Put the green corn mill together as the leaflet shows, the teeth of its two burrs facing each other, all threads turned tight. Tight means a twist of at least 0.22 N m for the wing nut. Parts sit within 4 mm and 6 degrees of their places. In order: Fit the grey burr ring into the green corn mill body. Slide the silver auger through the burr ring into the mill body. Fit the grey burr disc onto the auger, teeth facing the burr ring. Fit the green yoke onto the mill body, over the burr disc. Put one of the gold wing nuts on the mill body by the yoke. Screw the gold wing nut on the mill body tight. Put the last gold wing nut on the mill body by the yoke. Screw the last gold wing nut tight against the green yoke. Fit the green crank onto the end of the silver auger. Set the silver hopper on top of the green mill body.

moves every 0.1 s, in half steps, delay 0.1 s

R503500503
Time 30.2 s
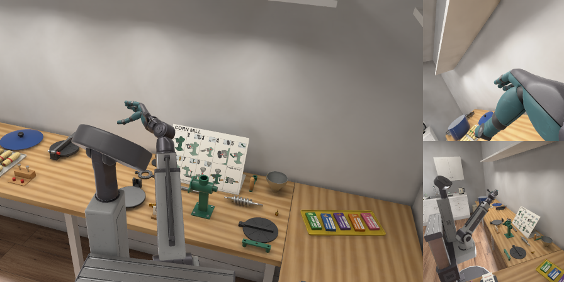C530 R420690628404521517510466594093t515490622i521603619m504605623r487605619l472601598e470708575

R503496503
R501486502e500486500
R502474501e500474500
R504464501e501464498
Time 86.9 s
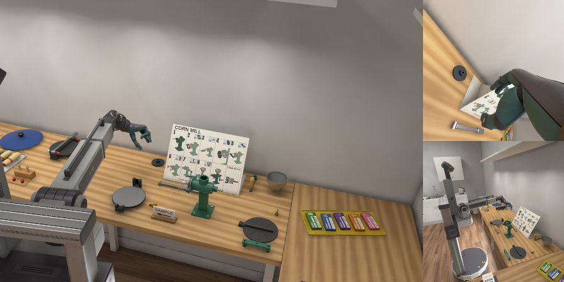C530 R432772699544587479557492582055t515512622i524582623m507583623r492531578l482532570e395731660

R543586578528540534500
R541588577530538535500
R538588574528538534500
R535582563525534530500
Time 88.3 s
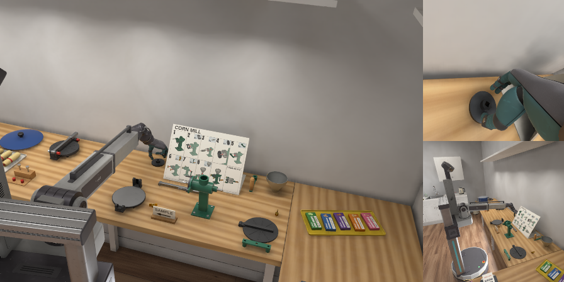C530 R444807725501600500589500546055t515512622i524582623m507583623r492531578l482532570e416755685

R501516496t500507500i500495500m500492500
R501520496t500510500i500492500m500490500
R501518498t500509500i500490500m500489500
R502514501i500490500m500490500
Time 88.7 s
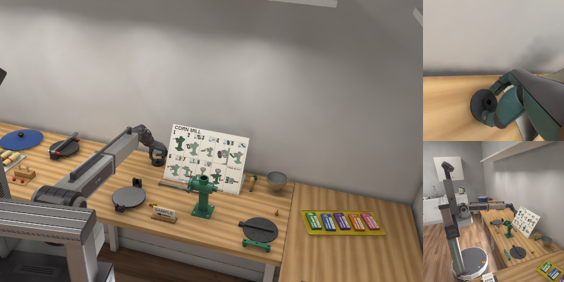C530 R444810725500600500589500546042t515519622i524577623m507575623r492531578l482532570e416757684

R501510502t500504500i500490500m500489500
R502506501t500505500i500493500m500494500
Rt500508500i500493499m500495500
R500502500t500505500i500495499m500499499
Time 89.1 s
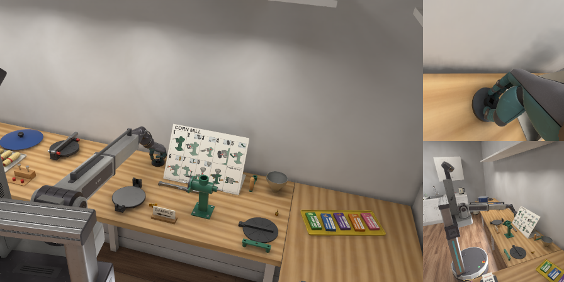C530 R445812725500600500589500546022t515526622i524564623m507563624r492531578l482532570e416759684

Rt500504498m499495498
Rt501511496i499494499m499492497r500499496l501500498
Rt502518493i498490498m499488495l502499496
Rt502519493r500499496
Rt502520493i498489497m500488495r500499496l502500496
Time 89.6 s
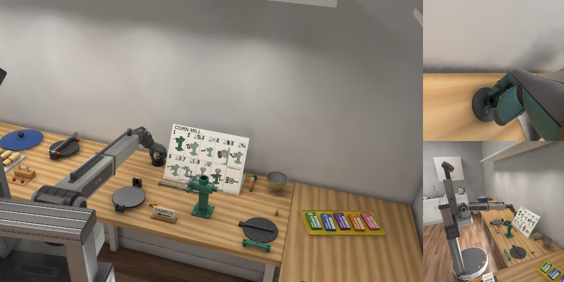C530 R444812725500600500589500546018t515528622i524562623m506561623r492530575l483531567e416759684

Rm500489496r500499496l501500496
Rr500499496l501499496
Rr500499496l501499496
Rr500499496l501500496
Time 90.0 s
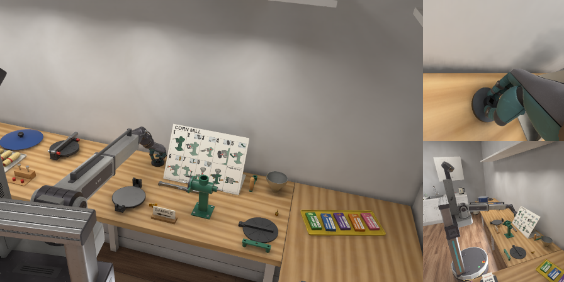C530 R444812725500600500589500546018t515528622i524561623m506561623r492529571l483530562e416759684

R500498500r500499496
R501486496r500499496
R501472490498498499500r500500496l500501498
R497464481490490499500
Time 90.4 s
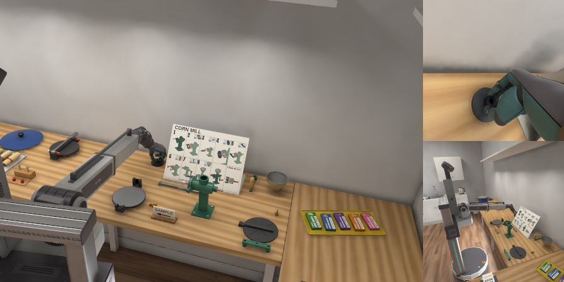C530 R444811724500600499589500546018t515528622i524561623m506561623r492528567l484531558e416757683

R496460470480482497500
R495460457471474494500r500501497
R492460446464466495500
R490464435460464493500
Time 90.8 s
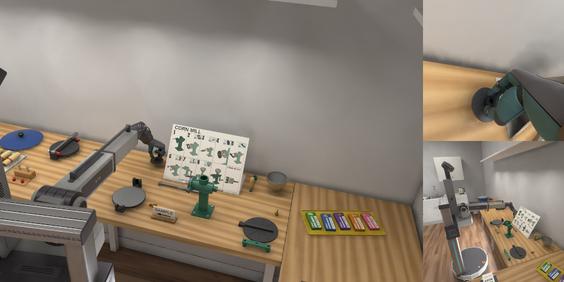C530 R443802715505598482580507559018t515528622i524561623m506561623r492529564l483531556e415748680

R492468430458462493500
R495472426456462492500
R500476423456462492500
R504480422456462492500
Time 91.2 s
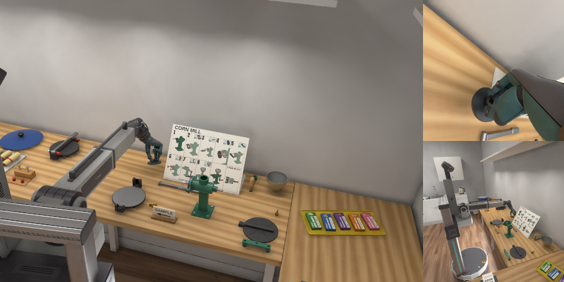C530 R442796698519588456562524575018t515528622i524562623m506561623r492529564l483531556e413742672

R509482422456462492500
R511484422456460492500
R513486421456462492500
R515490421456462492500
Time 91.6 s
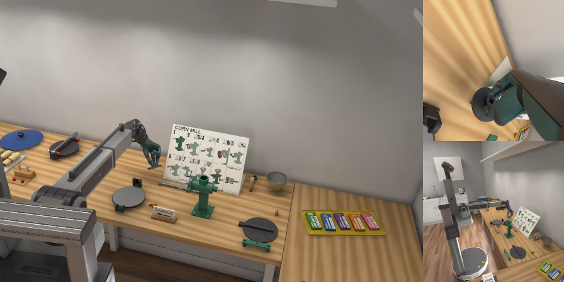C530 R445791680540569439540547579018t516528622i524562623m506561623r492529564l483531556e411742663

R519490420456462492500
R519492420458462493500
R519492420458462493500
R522492419456462492500
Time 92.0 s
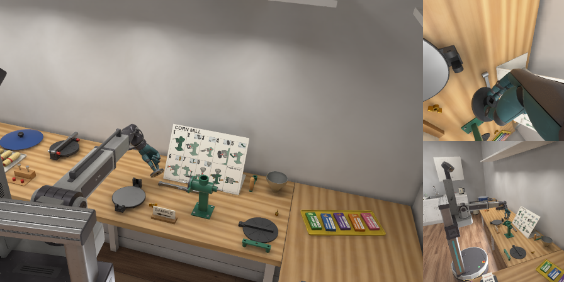C530 R449789662562545436521569569018t516528622i524562623m506561623r492529564l483531556e409744650

R524492419456462492500
R528490420456462492500
R535488424457462491500
R546486436459464491500
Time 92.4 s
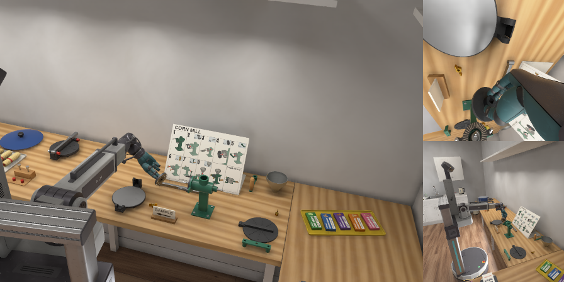C530 R456786644582521446509588547018t516528622i524562623m506561623r492529564l483531556e409748635

R554482452458464493500
R558484470462466494500
R558488485471472494500
R552492491481482495500
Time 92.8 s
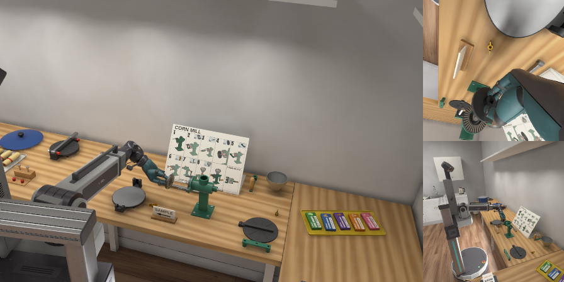C530 R468782635594504466504598522018t516528622i524562623m506561623r492529564l483531556e414749626

R541496492490492497500
R524498496496498499500
hold
hold
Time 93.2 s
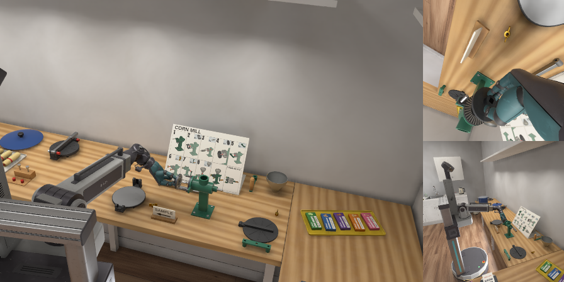C530 R475781634596500472505599515018t516528622i524562623m506561623r492529564l483531556e418750625

hold
hold
R508500500496496499500
R512502501492492498500t500519493
R508502500494494498500
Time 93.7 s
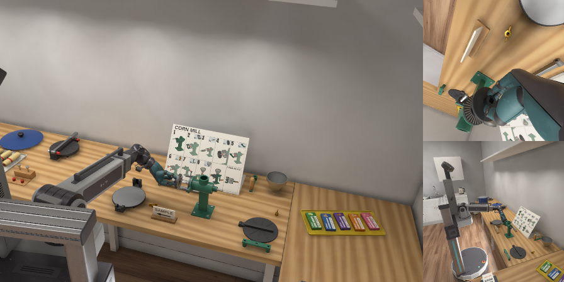C530 R476781634596499473505599513018t516528622i524562623m506561623r492529564l483531556e419751624

R504500501
hold
hold
hold
R504500501
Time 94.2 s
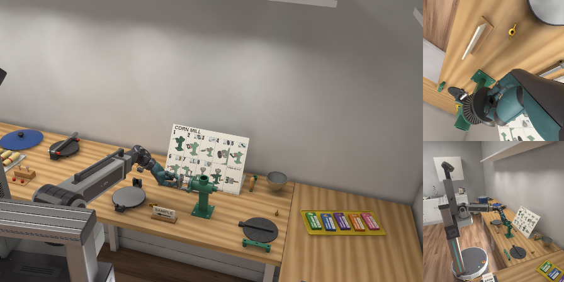C530 R477781634597498475505599511018t515529622i524562623m506561623r492529564l483531556e419751624

R506500500
R509500498
R509498498
R509498498
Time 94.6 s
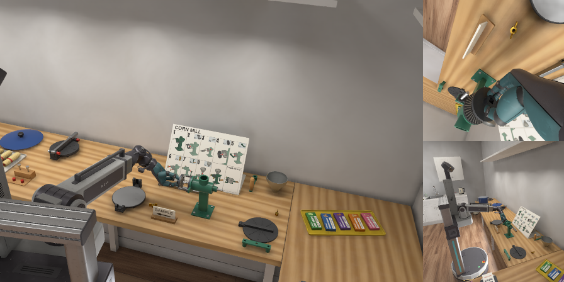C530 R479781633597498475505599511018t515529622i524562623m506561623r492529564l483531556e420751624

R511500499
R511500499
R511500499
R511498499
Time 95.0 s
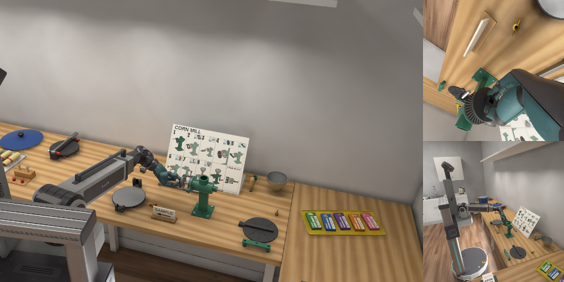C530 R481781633597498475505599511018t515529622i524562623m506561623r492529564l483531556e421751623

R509498498
R509500498
R509500498
R511500499
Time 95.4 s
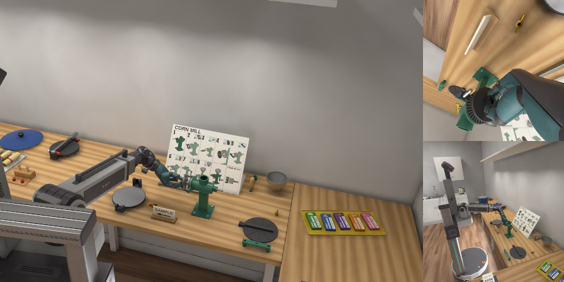C530 R483781632597498475505599511018t515529622i524562623m506561623r492529564l483531556e424751623

R511498499
R511498499
R509500498498500501500
R506500500486498505500
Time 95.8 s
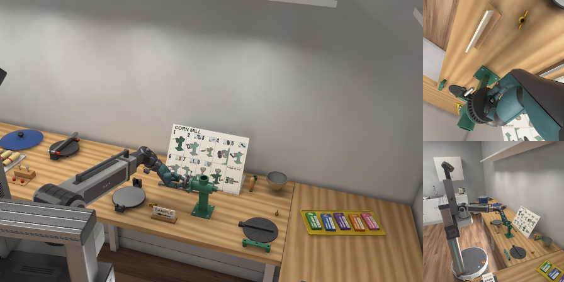C530 R485781632597498475504599511018t515529622i524562623m506561623r492529564l483531556e426751622

R506500500473500507500
R506500500469500508500
R506498500473500507500
R506498500493500502500
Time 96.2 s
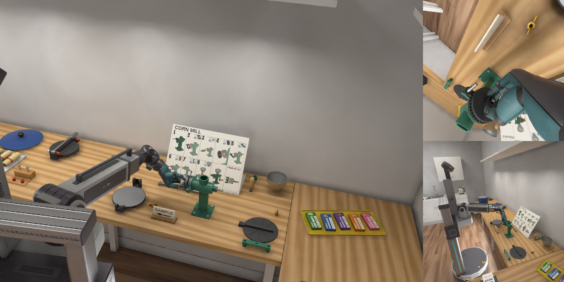C530 R486781631597499476499600490018t515529622i524562623m506561623r492529564l483531556e428751627

R506500500511500497500
R506500500511500497500
R506500500
R506500500
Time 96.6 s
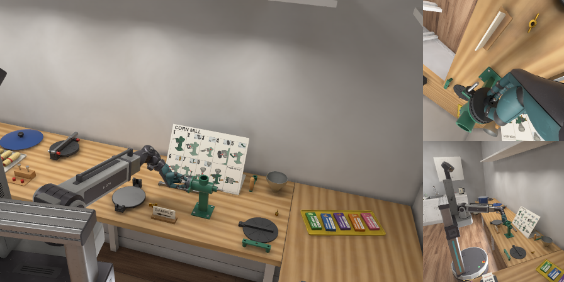C530 R488781631597499476500600496018t515528622i524562623m506561623r492529564l483531556e429751626

R506500500
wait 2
Rt500510498i499495499m500494498r500500499
R504500501t501500500i500501500m501500500r500500501
R502500501t500499500m500501500r499500500
R502500501r500500499
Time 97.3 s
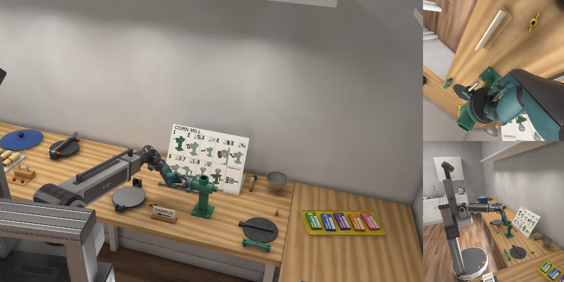C530 R488781631597499476500600496021t515527622i524563623m507562624r492529565l483531556e429751626

Rt500499500i500501500m500501500r500500499
R499500502i500503500m500502500r501500500l500500501
R491500504t500495500i500509501m500506500r500500501
R480500507t500493500i500509500m500513499r499501507l500500506
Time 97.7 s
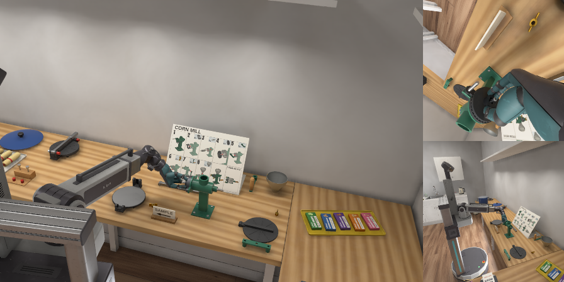C530 R487781631597499476500600496026t515525622i524567624m507565624r493529565l483531557e428751626

R463500513t500491500i500509499m500513499r499501505l499500509
R448498515t500490500i500509499m500511499l499501510
R428490520t500494500i500507499r500501503l499501505
R420474522i500504499r499501503
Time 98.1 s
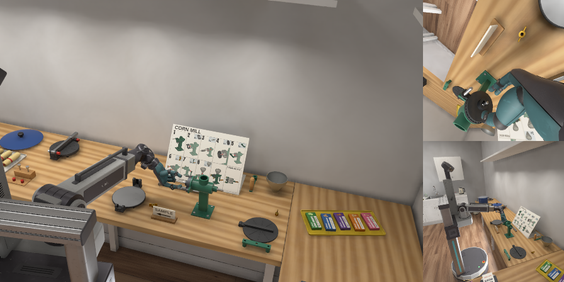C530 R475780634597499476500600496050t515514622i524579624m507580622r492530572l481532566e419750628

R443440512t499500500r499501503l501501502
R478408496t500501500r499501503l501501502
R526396482504504501500
R568402471509508505500r500500502l500500502
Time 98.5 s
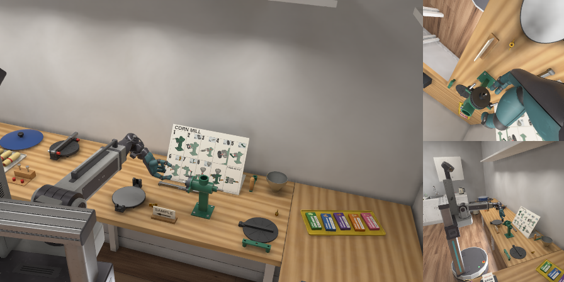C530 R470763634597500475499600498051t515514622i524581623m507581622r491532576l482533568e415735627

R591416460520518512500
R604430451533530517500r500500501
R610450445538534519500r500500501l501500501
R612468439540534521500l501500501
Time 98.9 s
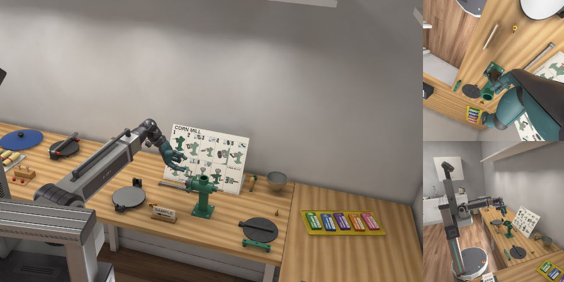C530 R491748622589520459488597521051t515515622i524581623m507581622r491531577l481532569e438716620

R611482433540534521500l501500501
R610494430538534521500
R608506428538532521500
R607516427540532521500
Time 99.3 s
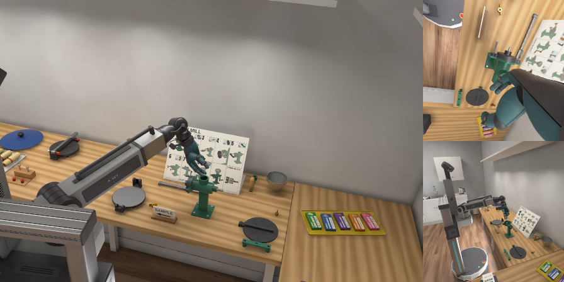C530 R515748606571548449482583553051t515515622i524581623m507581622r491532578l482532570e468706604

R605522425540534521500
R605526427540534521500
R603532426540532521500
R600538428538532521500
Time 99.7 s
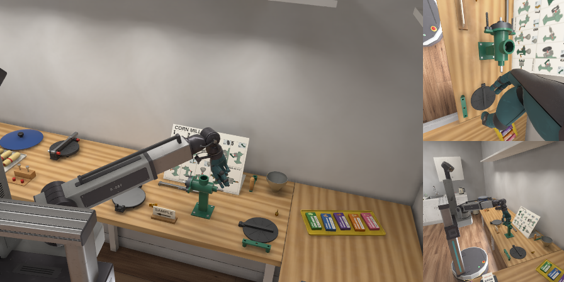C530 R537755589548574452487559579051t515515622i524581623m507581622r491532578l482532570e498706582

R598548429538534521500
R595558432540532521500
R585574438540532521500
R575588446540534521500
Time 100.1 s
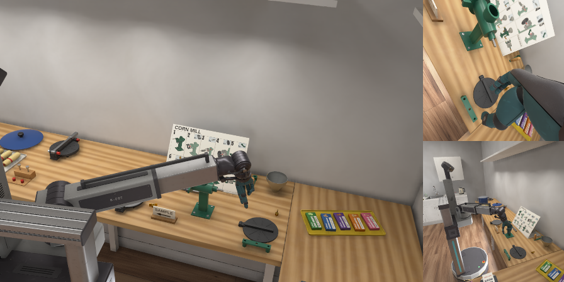C530 R558769574523592469502532595051t515515622i524581623m507581622r491532578l482532570e525717558

R559602456540534521500
R544610466538532519500
R531604477533526517500
R521592485525520513500
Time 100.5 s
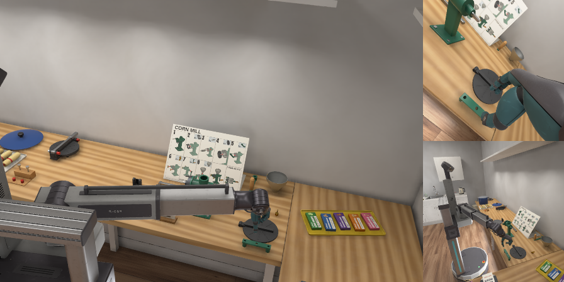C530 R568792566503600494522505597051t515515622i524581623m507581622r491532578l482532570e539740540

R510572492512512507500
R501552498504504501500
R498526501
hold
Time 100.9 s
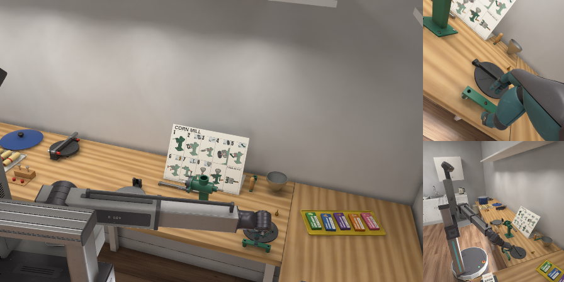C530 R569804565500600500528500596051t515515622i524581623m507581622r491532578l482532570e540752536

hold
R499498504
hold
R497498503
hold
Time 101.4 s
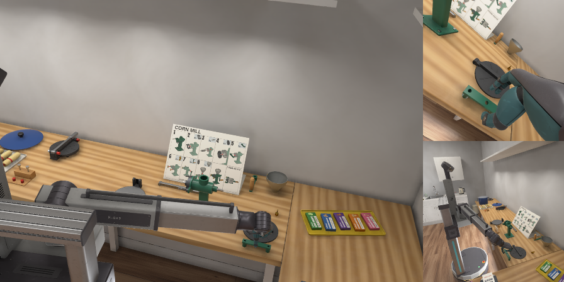C530 R569804565500600500528500596051t515515622i524581623m507581622r491532578l482532570e540752536

R497498503
hold
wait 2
R501508504t500503500i500496500m500497500
R502518507t500506500i500493500m500494500
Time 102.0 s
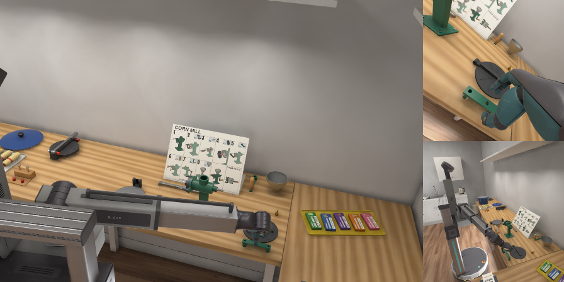C530 R569805565500600500528500596049t515515622i524580623m507580622r491532578l482532570e540753536

R503520505t500509500i500490500m500491500
R499518502t500509500i500490500m500490501
R498514501i500489500m500489501
R498510501t500506500i500489499m500489500
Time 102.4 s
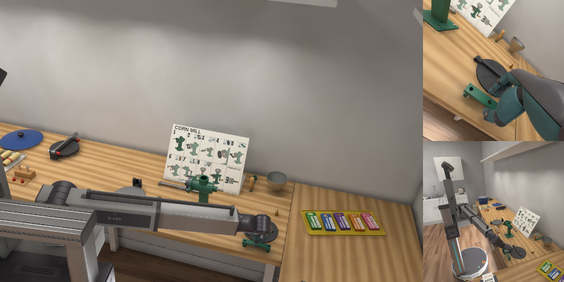C530 R570809566500600500528500596027t515525622i524567623m507568623r491532578l482532570e541757537

Rt500508500i500494500m500494500
R499502502t500510500m500495500
Rt500505498i499498500m499497499r500500499
Rt501511495i498493498m499492496r500499496l501499497
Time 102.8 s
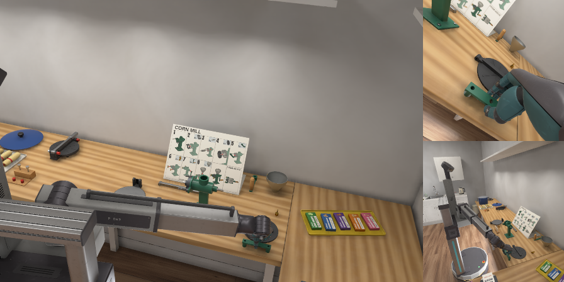C530 R570810566500600500528500596019t515529623i524563623m507563624r491532578l482532570e541757537

Rt502517492i498490497m499489494l502499496
Rt502518493m500491496r500499496
Rt502520493i499491498m500491497r500499496l502500496
Rr500499496l501499496
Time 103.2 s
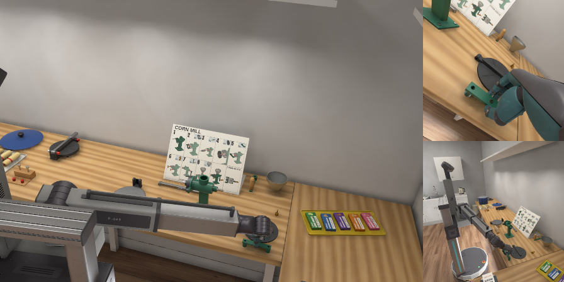C530 R570810566500600500528500596017t515529621i524561622m506561622r491530574l483531566e541758537

Rm499490496r500499496l501499496
Rr500499496l501500496
Rr500499496l501500497
Rr500499496l501500498
Rr500499496l500500498
hold
